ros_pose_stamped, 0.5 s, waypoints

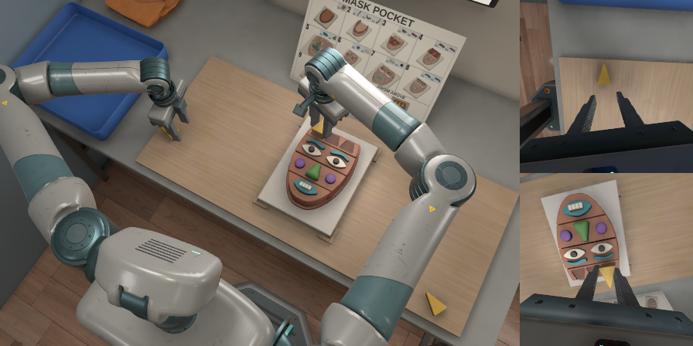R 626 36 138, 0 0 -100, 34 94 0, 35. L 470 397 73, 0 -1 -100, 98 20 0, 49. Base. Camera 66 -211 1264, 30 26 -92, 51 -86 -8
right_pose: {position: {x: 0.6261, y: 0.0358, z: 0.1382}, orientation: {x: -0.173, y: -0.985, z: 0.002, w: 0.002}}
right_gripper: {position: 0.0350}
left_pose: {position: {x: 0.4700, y: 0.3967, z: 0.0730}, orientation: {x: 0.634, y: 0.773, z: -0.001, w: 0.004}}
left_gripper: {position: 0.0490}
base: {forward: 0.0000, left: 0.0000, turn_left: 0.000}

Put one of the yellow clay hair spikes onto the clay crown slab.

right_pose: {position: {x: 0.6302, y: 0.0415, z: 0.1300}, orientation: {x: -0.156, y: -0.988, z: -0.001, w: -0.002}}
right_gripper: {position: 0.0291}
left_pose: {position: {x: 0.4577, y: 0.4363, z: 0.0549}, orientation: {x: 0.571, y: 0.821, z: -0.001, w: -0.001}}
